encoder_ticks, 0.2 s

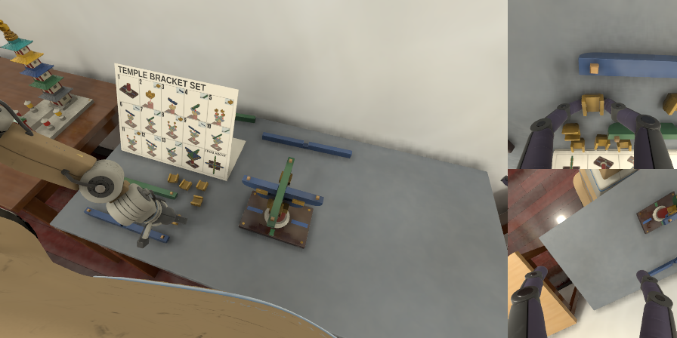R joints 135 39 -115 110 -84 34 95, 353 -293 422, 0 0 -100, 49 87 -1, 126, tips 0 -74 146, 0 74 147. L joints 56 60 -119 111 -19 -45 36, 267 367 19, 29 4 -96, -15 99 0, 27, tips 0 23 146, 0 -21 146. Torso joints 602. Base. Head 23 54. Camera 83 29 701, 53 22 -82, 39 -92 0
3589,2486,742,3303,1095,2433,3132,126,0,-74,146,0,74,147,2685,2733,698,3307,1827,1537,2456,27,0,23,146,0,-21,146,602,0,0,2048,2308,2668

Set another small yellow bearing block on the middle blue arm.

3589,2486,742,3303,1095,2433,3132,126,0,-74,146,0,74,147,2685,2733,698,3307,1826,1537,2456,10,0,12,142,0,-5,141,602,0,0,2048,2307,2668
